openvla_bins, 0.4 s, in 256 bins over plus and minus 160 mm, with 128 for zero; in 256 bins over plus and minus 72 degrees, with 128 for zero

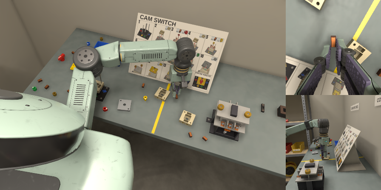R 154 -16 1034, -2 63 78, -100 6 -8, 10. Base. Camera 885, 2 -59 -80

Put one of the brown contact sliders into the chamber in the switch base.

51 95 107 128 134 136 18 128 128 128
